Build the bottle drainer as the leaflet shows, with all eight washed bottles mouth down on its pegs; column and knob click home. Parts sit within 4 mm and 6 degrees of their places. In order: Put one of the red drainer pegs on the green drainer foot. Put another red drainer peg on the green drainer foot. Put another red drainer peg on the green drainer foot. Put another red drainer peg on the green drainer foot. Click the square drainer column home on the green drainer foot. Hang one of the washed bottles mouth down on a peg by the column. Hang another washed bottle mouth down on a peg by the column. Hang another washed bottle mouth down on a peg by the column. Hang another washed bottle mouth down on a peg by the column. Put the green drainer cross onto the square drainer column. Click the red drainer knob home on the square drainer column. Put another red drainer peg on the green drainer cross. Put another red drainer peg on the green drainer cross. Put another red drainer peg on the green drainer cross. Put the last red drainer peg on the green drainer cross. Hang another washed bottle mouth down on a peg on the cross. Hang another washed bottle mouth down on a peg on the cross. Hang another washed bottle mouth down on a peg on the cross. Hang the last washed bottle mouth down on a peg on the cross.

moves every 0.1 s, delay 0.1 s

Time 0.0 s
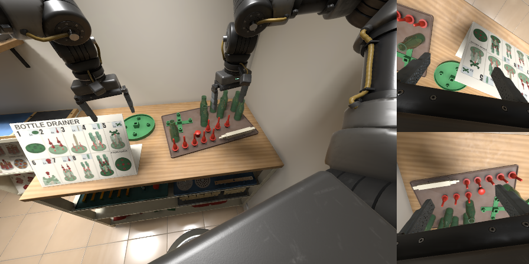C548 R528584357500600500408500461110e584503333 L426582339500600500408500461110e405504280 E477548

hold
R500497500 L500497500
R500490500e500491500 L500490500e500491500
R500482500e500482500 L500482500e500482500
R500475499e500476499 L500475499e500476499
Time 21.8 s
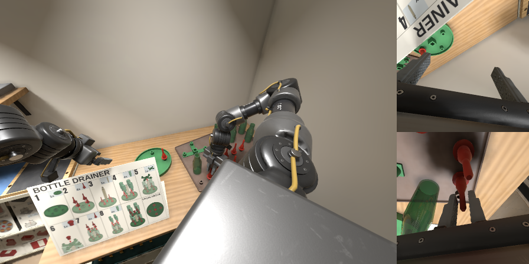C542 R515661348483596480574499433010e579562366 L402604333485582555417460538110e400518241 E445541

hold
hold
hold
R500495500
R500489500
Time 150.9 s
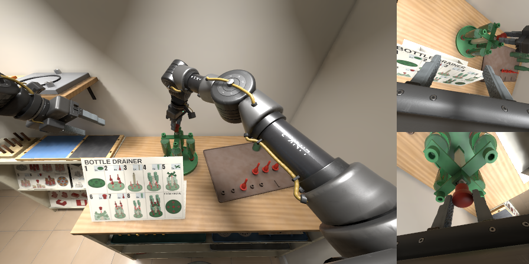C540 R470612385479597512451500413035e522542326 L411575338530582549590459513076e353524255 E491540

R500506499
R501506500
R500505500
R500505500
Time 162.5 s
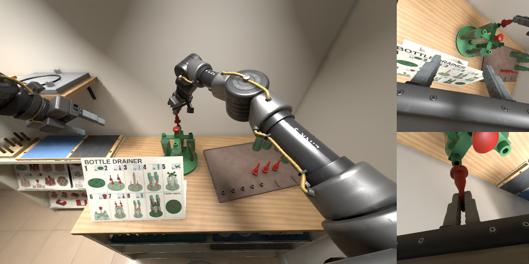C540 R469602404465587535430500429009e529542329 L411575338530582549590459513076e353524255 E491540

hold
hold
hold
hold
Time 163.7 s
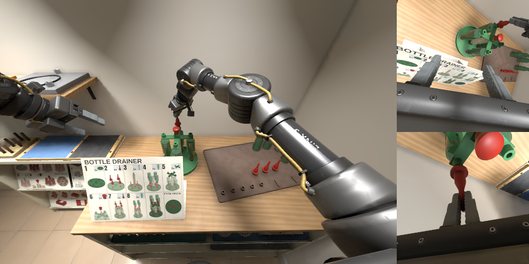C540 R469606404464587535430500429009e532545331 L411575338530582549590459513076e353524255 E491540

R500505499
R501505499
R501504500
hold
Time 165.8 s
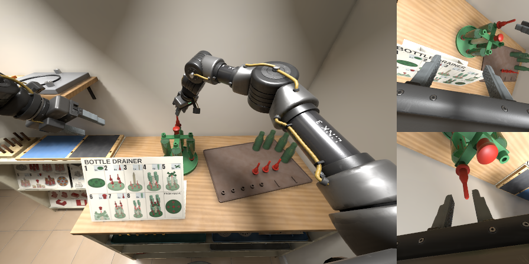C540 R480597398465587535430500429034e553536334 L411575338530582549590459513076e353524256 E491540

R553508481497500498500
R555518481497499497500
R554524480497499497500e554509497
R553527480497500497500
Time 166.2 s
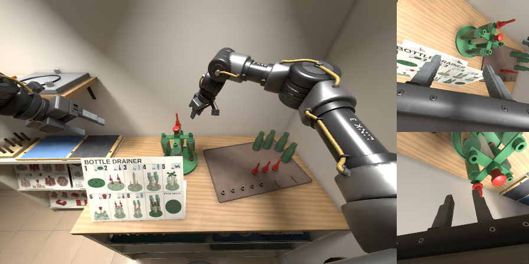C540 R501601390468589532430501428034e576538334 L411575338530582549590459513076e352524255 E491540

R551527481497500498500
R551528481496500497500
R551529481497500497500
R551530481497500497500
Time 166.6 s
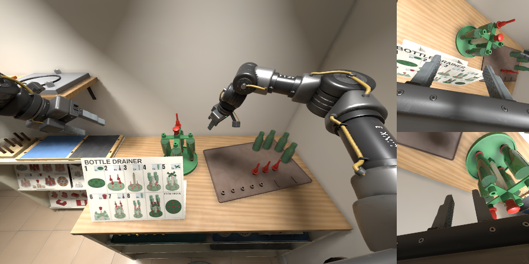C540 R522612382472591529430501429034e596544330 L411575338530582549590459513076e352524256 E491540

R550530481497499498500e541515484
R550529482497499498500e539513482
R550530481497500497500e536512481
R550530481497500497500
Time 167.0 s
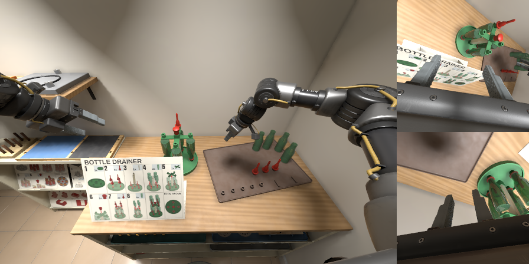C540 R545626373475594525430500428034e612550323 L411575338530582549590459513076e352524255 E491540

R549529481497500497500
R550529482497500498500
R550528482498500498500
R550528481498500497500
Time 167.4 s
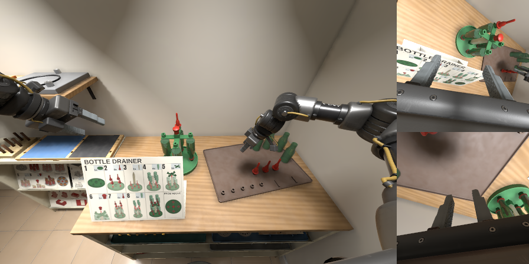C540 R563636367478595521430500428034e626556313 L411575338530582549590459513076e353524255 E491540

R546527483498500497500
R536526487498500498500e517509482
R526524492e510506490
R513518496499500499500e503505497
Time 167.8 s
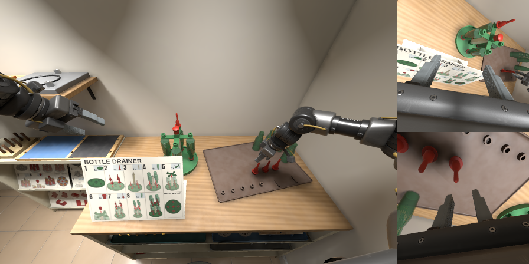C540 R580648360481596519431500428034e634560305 L411575338530582549590459513076e352524256 E491540

R504512499
R500506500
hold
R500499500
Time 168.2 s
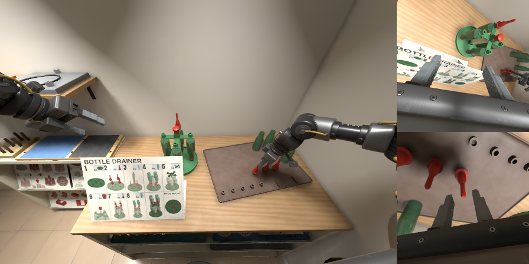C540 R583652360481597518431500428034e634562305 L411575338530582549590459513076e353524255 E491540

hold
hold
R499504501
R498510502
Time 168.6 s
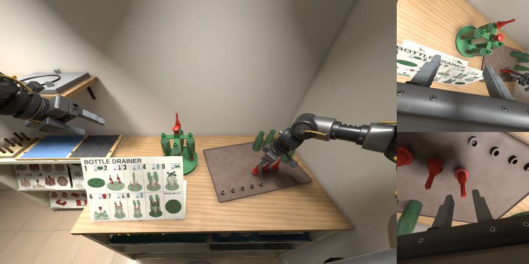C540 R583652360481597518431500428034e634562305 L411575338530582549590459513076e352524255 E491540

R496517503
R495522504
R496520504
R498514502
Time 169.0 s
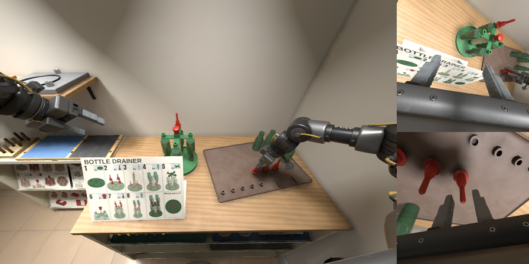C540 R581659361481597518431500428034e631566308 L411575338530582549590459513076e352524255 E491540

R499506501
R500502500500500500500
hold
R500499499500500500466
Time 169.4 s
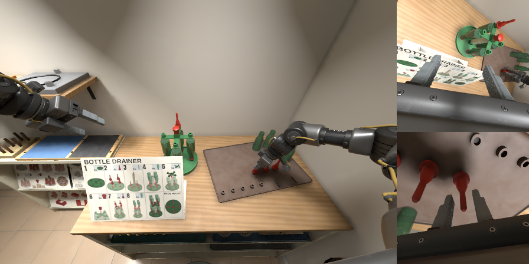C540 R581662362481597518431500428034e630567308 L411575338530582549590459513076e352524256 E491540

hold
hold
R500500500
hold
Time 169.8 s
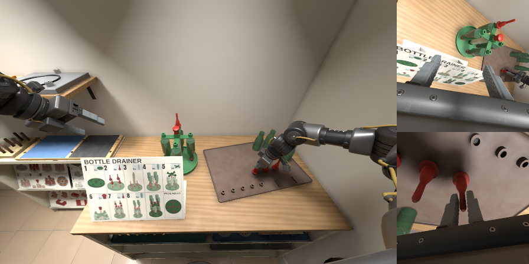C540 R581662362481597518431500428009e630567308 L411575338530582549590459513076e352524255 E491540

hold
R500499500
R500495500
R500488500
R499476500
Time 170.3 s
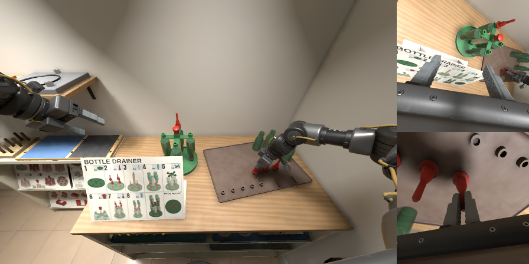C540 R581660362481597518431500428009e631566308 L411575338530582549590459513076e352524255 E491540

R496466501
R486460503500498500500e496478506
R476461506499496500500
R464464509499494500500
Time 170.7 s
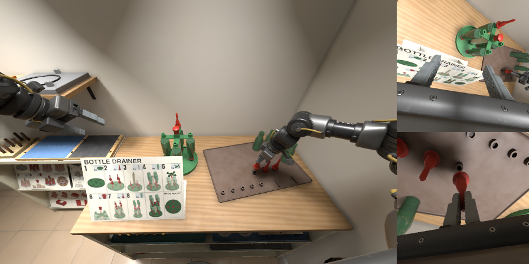C540 R576645363481596518432500426009e629559310 L411575338530582549590459513076e352524256 E491540

R456467512500493499500
R451467512500492499500
R451467512500492500500
R452466512500492500500
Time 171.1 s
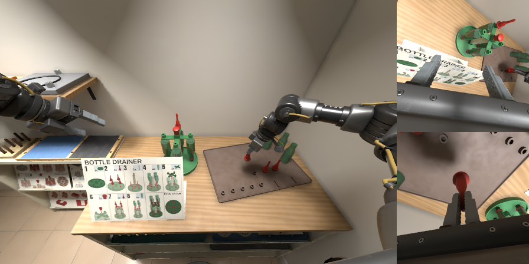C540 R559633367480597516440500420009e617552319 L411576338530582549590459513076e352524255 E491540

R453466511500492500500e461477521
R452466511500492500500e459476519
R452466512500493500500e457477517
R452466512500493500500e457477514
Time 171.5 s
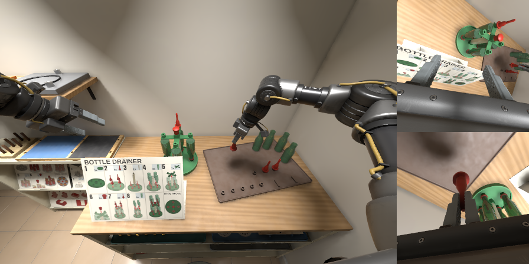C540 R539619372478597513449500414009e600542328 L411575338530582549590459513076e352524256 E491540

R452467512500492500500e454471510
R451467512500492500500e451470507
R451468512500492500500e447476506
R449470513501492501500e444482505
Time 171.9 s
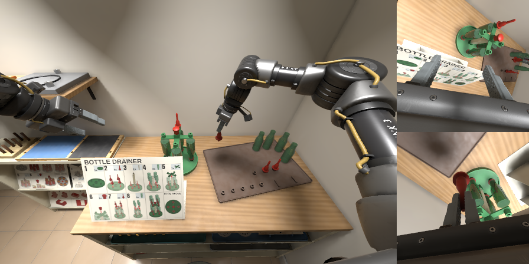C540 R519605377477597510459500409009e580531331 L411575338530582549590459513076e352524255 E491540

R448475513501492500500e441485501
R449483513501493500500e437490499
R450493512500493500500e436498497
R460506510500494500500
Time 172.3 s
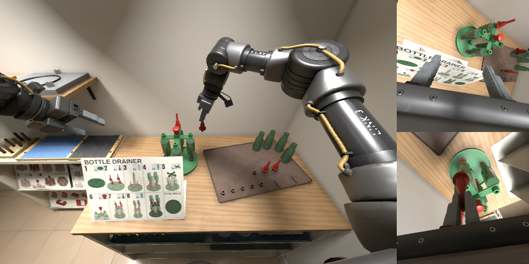C540 R498596382476597508469500405009e554527331 L411575338530582549590459513076e352524256 E491540

R471516508501496500500
R486519505501498500500
R496514502
R501507500
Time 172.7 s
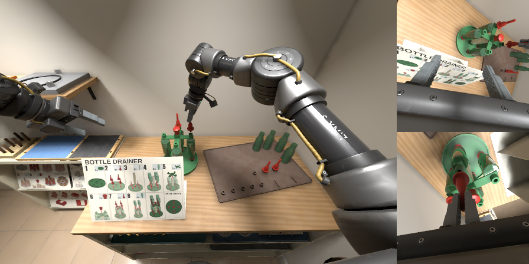C540 R488602385476597507474500403009e544532331 L411576338530582549590459513076e353524255 E491540

R501502500500500501500
hold
hold
hold
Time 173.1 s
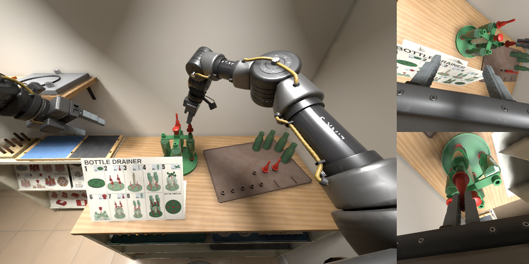C540 R488603385475597507475500403009e544533332 L411575338530582549590459513076e352524256 E491540

R501501500
R501502500
R500504499
R499505499
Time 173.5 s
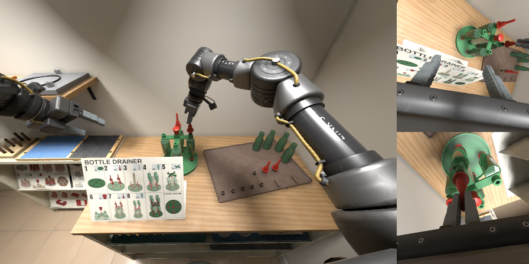C540 R488604385475597507474500403009e544533332 L411575338530582549590459513076e352524255 E491540

R500506500
R500506500
R500506500
R500506500
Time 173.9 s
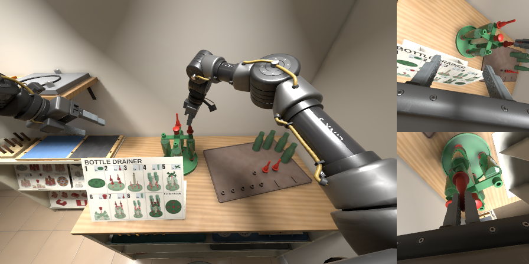C540 R488606385475597507475500403009e545535332 L411575338530582549590459513076e353524256 E491540

R500506500
R500505500
R500504500
R501504500
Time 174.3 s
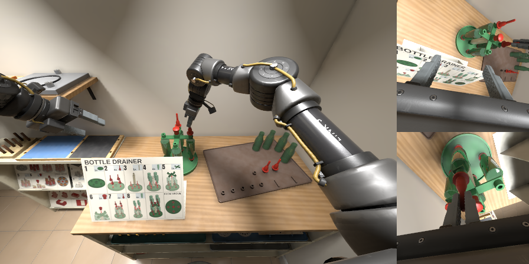C540 R488609385475597507475500403009e545536332 L411575338530582549590459513076e352524255 E491540

hold
hold
hold
hold
hold
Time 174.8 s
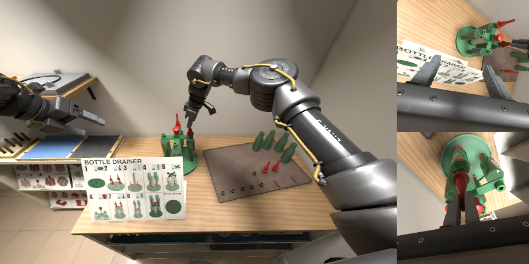C540 R488610385475597507475500403009e545537333 L411575338530582549590459513076e352524256 E491540

hold
hold
R501499499500500500525
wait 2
R500500500
hold
